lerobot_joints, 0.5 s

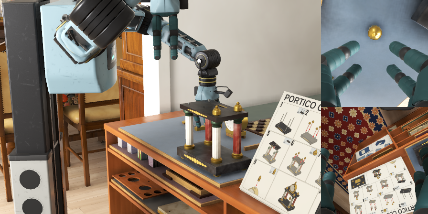R joints 129 72 -84 135 130 -110 -19, 268 -231 424, 0 0 -100, 0 100 0, 112, tips 19 -66 131, 19 66 131, -19 66 131, -19 -66 131. L joints 83 71 -109 112 -102 68 -80, 403 319 87, -1 0 -100, -54 -84 0, 37, tips 18 26 131, 19 -27 131, -19 -27 131, -19 26 131. Torso joints 746. Base. Camera 276 -1463 603, -2 97 -25, 100 1 -2
{"right_j1.pos": 128.6, "right_j2.pos": 72.4, "right_j3.pos": -84.2, "right_j4.pos": 135.3, "right_j5.pos": 130.4, "right_j6.pos": -109.7, "right_j7.pos": -19.1, "right_grip.pos": 100, "right_thumb_x.pos": 18.6, "right_thumb_y.pos": -65.9, "right_thumb_z.pos": 131.1, "right_index_x.pos": 18.6, "right_index_y.pos": 65.7, "right_index_z.pos": 131.2, "right_middle_x.pos": -18.6, "right_middle_y.pos": 65.7, "right_middle_z.pos": 131.2, "right_ring_x.pos": -18.6, "right_ring_y.pos": -65.7, "right_ring_z.pos": 131.2, "left_j1.pos": 82.8, "left_j2.pos": 71.5, "left_j3.pos": -108.8, "left_j4.pos": 111.6, "left_j5.pos": -102.3, "left_j6.pos": 67.6, "left_j7.pos": -80.0, "left_grip.pos": 33, "left_thumb_x.pos": 18.2, "left_thumb_y.pos": 26.4, "left_thumb_z.pos": 130.7, "left_index_x.pos": 18.6, "left_index_y.pos": -26.8, "left_index_z.pos": 130.9, "left_middle_x.pos": -18.6, "left_middle_y.pos": -26.5, "left_middle_z.pos": 131.2, "left_ring_x.pos": -18.6, "left_ring_y.pos": 25.7, "left_ring_z.pos": 130.6, "t1.pos": 745.9, "forward.pos": 0.0, "left.pos": 0.0, "turn_left.pos": 0.0}

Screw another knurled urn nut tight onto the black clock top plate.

{"right_j1.pos": 128.7, "right_j2.pos": 72.3, "right_j3.pos": -84.2, "right_j4.pos": 135.3, "right_j5.pos": 130.4, "right_j6.pos": -109.7, "right_j7.pos": -19.1, "right_grip.pos": 100, "right_thumb_x.pos": 18.6, "right_thumb_y.pos": -65.8, "right_thumb_z.pos": 131.2, "right_index_x.pos": 18.6, "right_index_y.pos": 65.7, "right_index_z.pos": 131.2, "right_middle_x.pos": -18.6, "right_middle_y.pos": 65.7, "right_middle_z.pos": 131.2, "right_ring_x.pos": -18.6, "right_ring_y.pos": -65.7, "right_ring_z.pos": 131.2, "left_j1.pos": 80.0, "left_j2.pos": 70.1, "left_j3.pos": -109.8, "left_j4.pos": 109.3, "left_j5.pos": -103.7, "left_j6.pos": 63.7, "left_j7.pos": -77.3, "left_grip.pos": 33, "left_thumb_x.pos": 18.2, "left_thumb_y.pos": 26.3, "left_thumb_z.pos": 130.7, "left_index_x.pos": 18.6, "left_index_y.pos": -26.8, "left_index_z.pos": 130.7, "left_middle_x.pos": -18.6, "left_middle_y.pos": -26.7, "left_middle_z.pos": 131.2, "left_ring_x.pos": -18.6, "left_ring_y.pos": 25.3, "left_ring_z.pos": 130.5, "t1.pos": 745.9, "forward.pos": 0.0, "left.pos": 0.1, "turn_left.pos": 0.0}
